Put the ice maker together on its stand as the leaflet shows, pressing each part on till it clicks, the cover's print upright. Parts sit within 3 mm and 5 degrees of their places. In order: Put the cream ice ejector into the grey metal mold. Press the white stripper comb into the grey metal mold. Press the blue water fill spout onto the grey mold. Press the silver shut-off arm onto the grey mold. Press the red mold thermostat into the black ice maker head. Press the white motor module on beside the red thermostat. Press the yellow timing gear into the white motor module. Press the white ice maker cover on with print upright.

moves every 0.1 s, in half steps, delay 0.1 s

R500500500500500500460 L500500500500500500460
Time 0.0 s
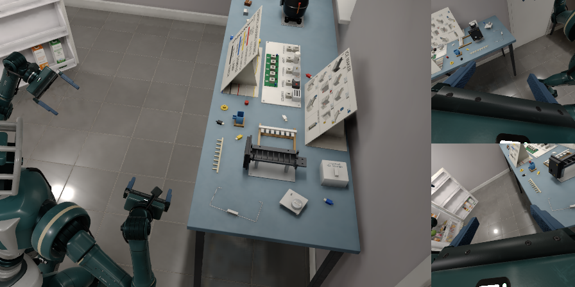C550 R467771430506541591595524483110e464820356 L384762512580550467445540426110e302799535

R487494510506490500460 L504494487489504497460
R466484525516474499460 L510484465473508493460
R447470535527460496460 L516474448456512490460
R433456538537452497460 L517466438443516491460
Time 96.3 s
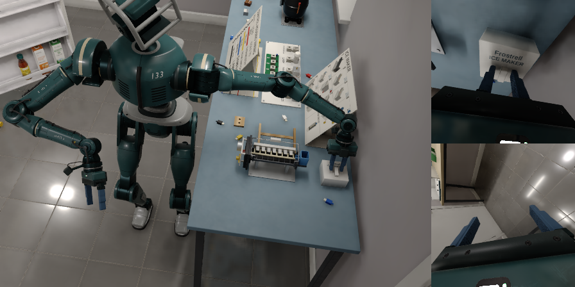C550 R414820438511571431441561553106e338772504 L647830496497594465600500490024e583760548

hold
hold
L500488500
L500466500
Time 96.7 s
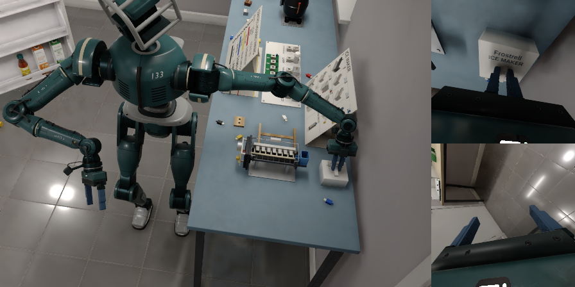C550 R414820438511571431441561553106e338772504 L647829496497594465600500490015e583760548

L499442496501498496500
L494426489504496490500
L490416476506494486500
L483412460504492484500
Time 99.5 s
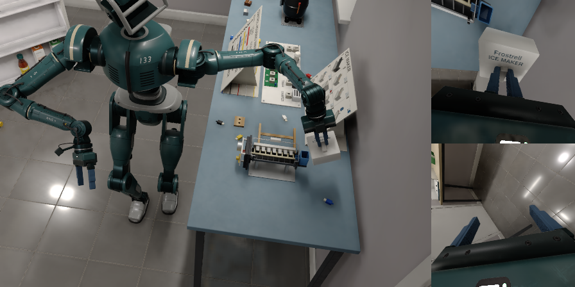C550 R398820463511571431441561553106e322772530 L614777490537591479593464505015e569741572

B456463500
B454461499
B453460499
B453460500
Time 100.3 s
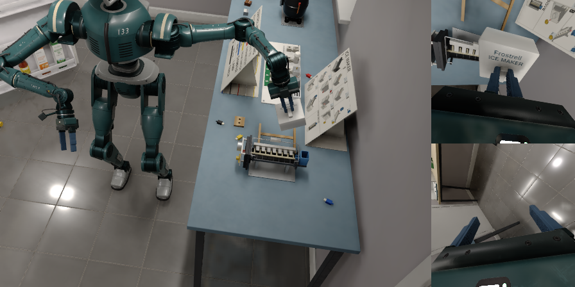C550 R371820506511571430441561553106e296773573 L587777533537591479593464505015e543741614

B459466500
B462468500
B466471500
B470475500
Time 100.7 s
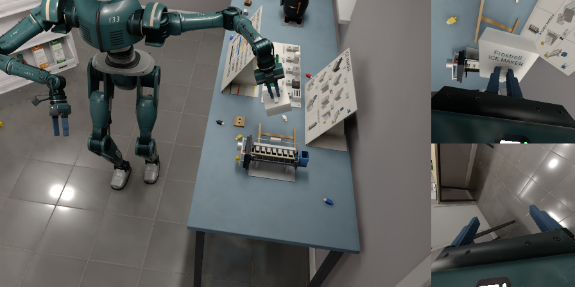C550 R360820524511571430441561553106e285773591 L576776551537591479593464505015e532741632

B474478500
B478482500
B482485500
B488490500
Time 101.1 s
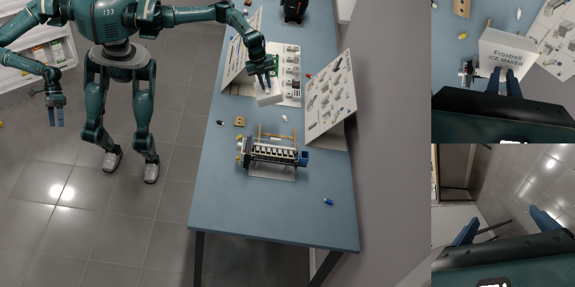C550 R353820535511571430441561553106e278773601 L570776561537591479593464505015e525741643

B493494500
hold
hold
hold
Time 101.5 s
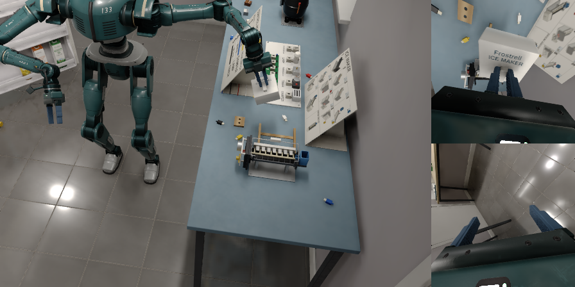C550 R352820537511571430441561553106e277773603 L568777563537591479593464505015e524741645

hold
hold
L482516490511508494500
L461534477524518490500
L441550468534526486500
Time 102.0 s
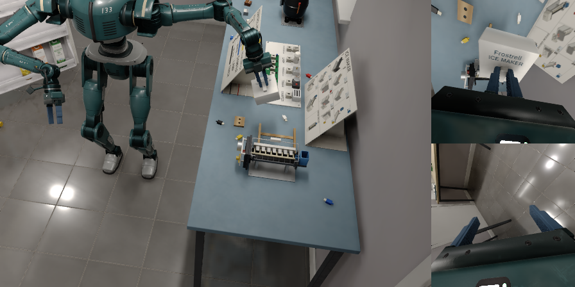C550 R352820537511571430441561553106e277772603 L566779562538591482592461499015e524740642

L432556468540532483500
L424560468544536482500
L418560465545538481500
L418560463545538478500
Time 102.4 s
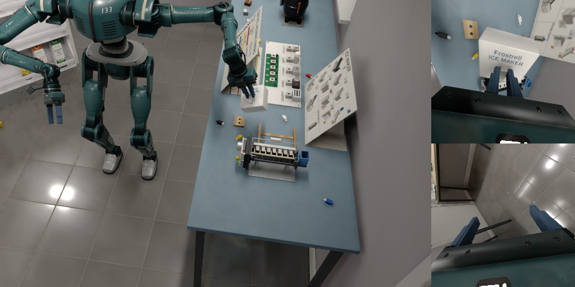C550 R352820537511571430441561553106e277772603 L551791555547588498583455466015e525741630

L420558461544538476500
L421558460544540476500
L421558457543540475500
L423556450541542473500
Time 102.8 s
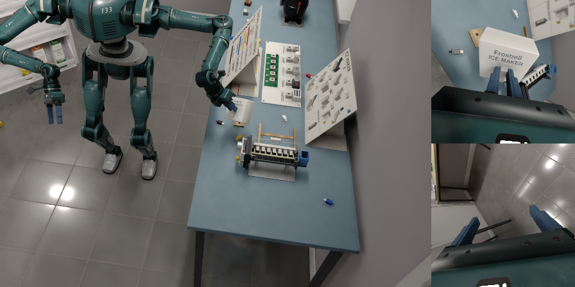C550 R352820537511571430441561553106e277773603 L535803548563577509560460431015e522749610

L427556443541542473500
L434554436540542472500e448548402
L441552429537542469500e438542403
L455544420533540471500e436538415
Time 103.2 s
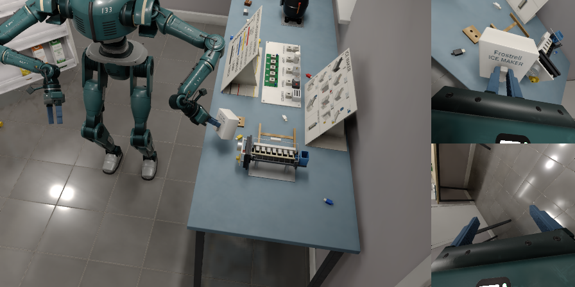C550 R352820537511571431441561553106e277773603 L520815535580560508528475407015e511759590

L477538419530538473500e440536433
L506528427524534476500
L529520438520530480500
L540514455517526483500
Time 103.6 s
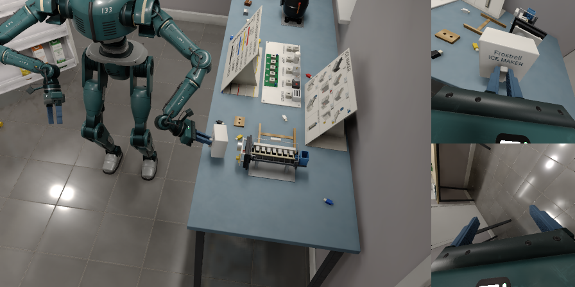C550 R352820537511571430441561553106e277772603 L517822519590543496499492400015e501765579

L540512472511520486500
L526508489506512492500
hold
hold
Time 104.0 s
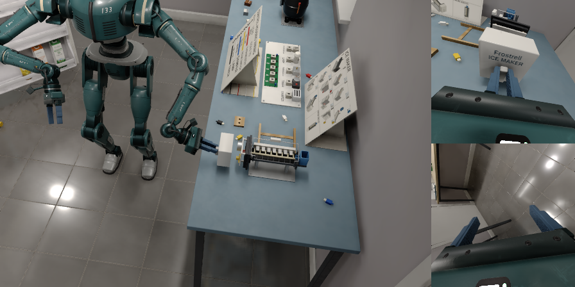C550 R352820537511571431441561553106e277772603 L523825514593536487486500401015e500766579

hold
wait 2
L503498500
hold
hold
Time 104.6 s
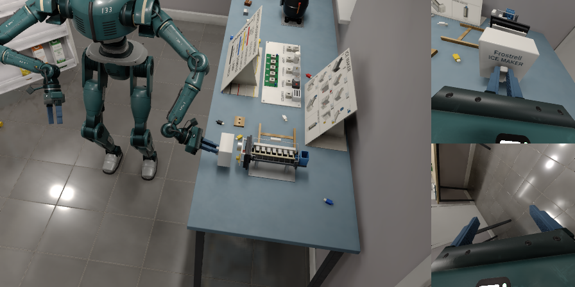C550 R352820537511571431441561553106e277772603 L523825514593536487487500401015e501766579

hold
L518498502500502503500
L534494503501506504500
L538492505500508506500
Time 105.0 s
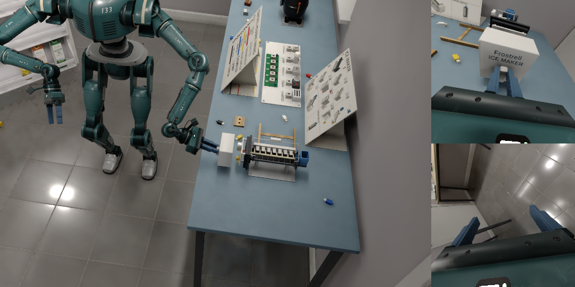C550 R352820537511571431441561553106e277772603 L525824514592537487486500401015e503764581

L528494503500506506500
L523496500
L521498499500502500500
L521500499
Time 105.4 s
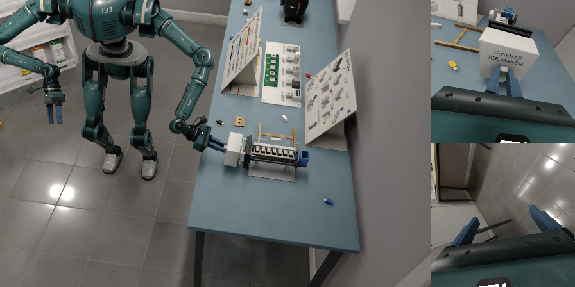C550 R352820537511571430441561553106e277772603 L531823515590540484482500402015e506763584

L521500499
L516500499
L511500497
L507502496
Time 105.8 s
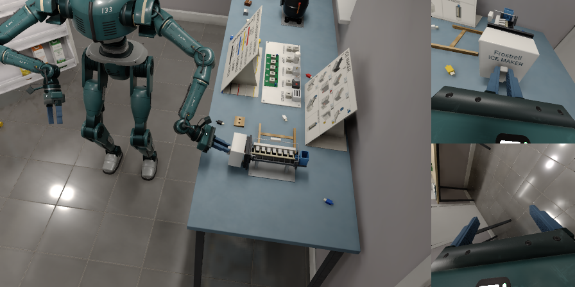C550 R352820537511571430441561553106e277772603 L535823514590540483482500402015e507763585

L504502496
L501502496
L501504496501498499500
L503504497500496497500
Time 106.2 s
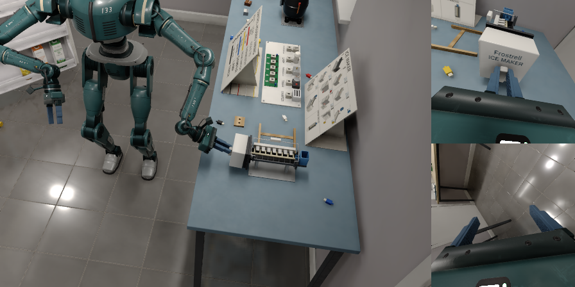C550 R352820537511571430441561553106e277772603 L536824513590539483482500402015e506763584

L506504497499496496500
L509504497499496496500
L511502497499494496500
L511500497500496497500
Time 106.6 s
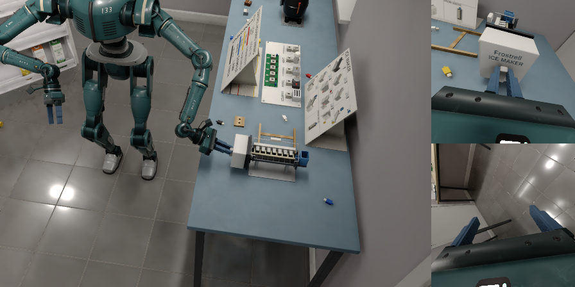C550 R352820537511571430441561553106e277772603 L537824513592536486485500401015e504765582

L511500497
L513500499
L514500500
hold
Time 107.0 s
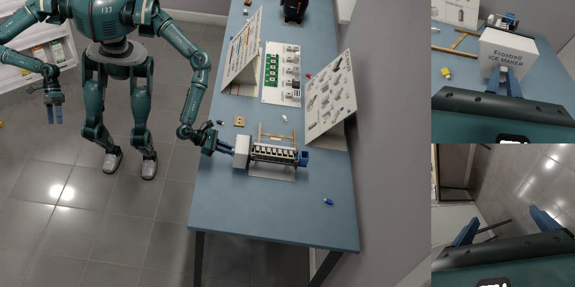C550 R352820537511571430441561553106e277772603 L539824512593535488487500401015e503765581

hold
L507502499500500500540
L503502500500500500540
L499502501500500500540
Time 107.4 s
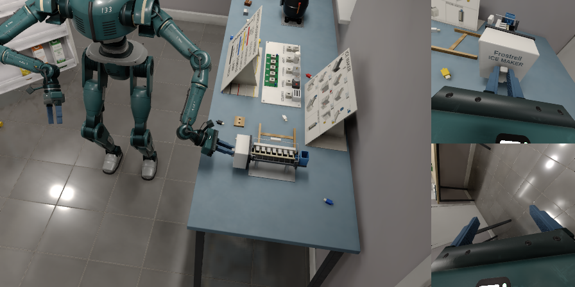C550 R352820537511571431441561553106e277773603 L540825512593535488487500401026e503765581

L489498503500500500540
L470496504500500500534
L450492504
L438482505
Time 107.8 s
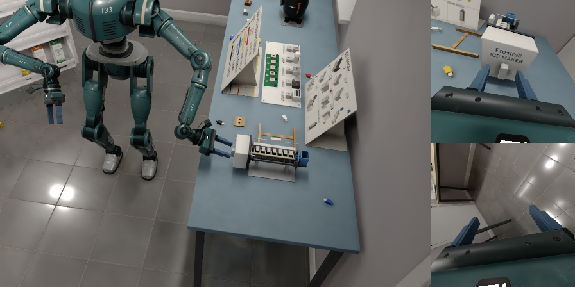C550 R352820537511571430441561553106e277772603 L534824513593536488487500401062e503765581

L436468507e499484493
L443460508
L455456508
L466462505
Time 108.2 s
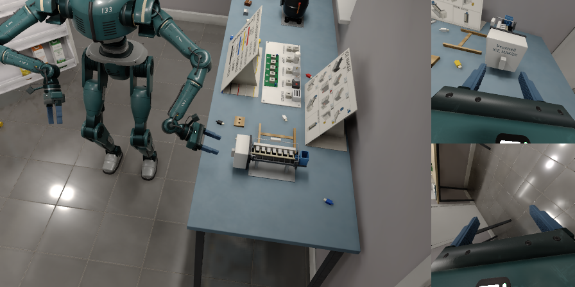C550 R352820537511571430441561553106e277772603 L522816515593535487487500401069e503762580

L472470503
L482484501
hold
hold
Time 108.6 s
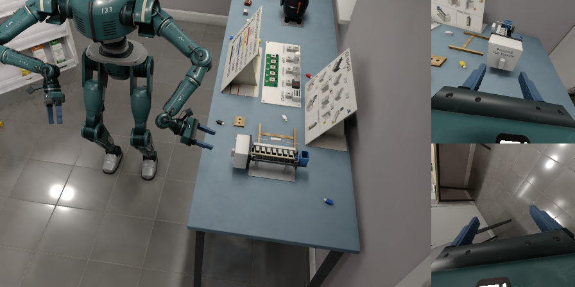C550 R352820537511571430441561553106e277772603 L518812515593535488487500401069e503761580

hold
hold
hold
hold
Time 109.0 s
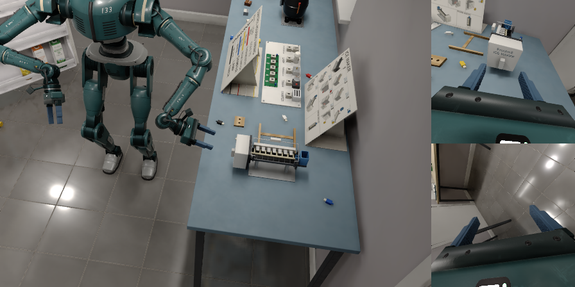C550 R352820537511571430441561553106e277772603 L518812515593535488487500401069e503761580

hold
hold
hold
hold
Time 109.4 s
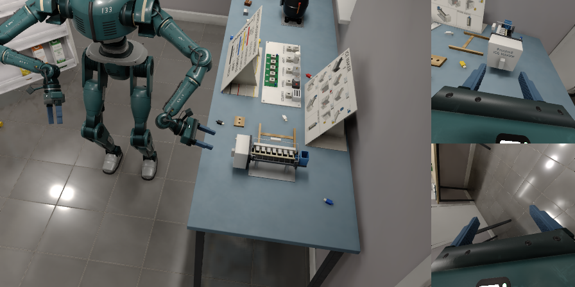C550 R352820537511571430441561553106e277772603 L518812515593535488487500401069e503761580

done
